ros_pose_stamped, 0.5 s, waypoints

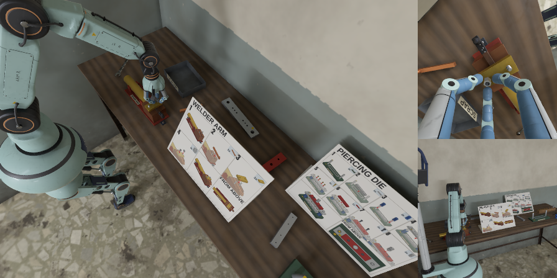R 442 -97 107, -1 0 -100, -51 86 0, 21, tips 0 -18 147, 16 9 147, -16 9 147. Base. Camera 213 -737 930, 32 36 -88, 81 -59 6
pose: {position: {x: 0.4418, y: -0.0970, z: 0.1070}, orientation: {x: 0.265, y: -0.964, z: 0.000, w: 0.003}}
gripper: {position: 0.0210}
thumb: {thumb_x: 0.0000, thumb_y: -0.0182, thumb_z: 0.1466}
index: {index_x: 0.0163, index_y: 0.0095, index_z: 0.1468}
middle: {middle_x: -0.0158, middle_y: 0.0093, middle_z: 0.1465}
base: {forward: 0.0000, left: 0.0000, turn_left: 0.000}

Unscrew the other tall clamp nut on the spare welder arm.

pose: {position: {x: 0.4422, y: -0.0967, z: 0.1070}, orientation: {x: -0.309, y: -0.951, z: 0.001, w: 0.004}}
gripper: {position: 0.0206}
index: {index_x: 0.0162, index_y: 0.0095, index_z: 0.1469}
middle: {middle_x: -0.0149, middle_y: 0.0087, middle_z: 0.1464}
base: {forward: 0.0001, left: -0.0002, turn_left: 0.000}
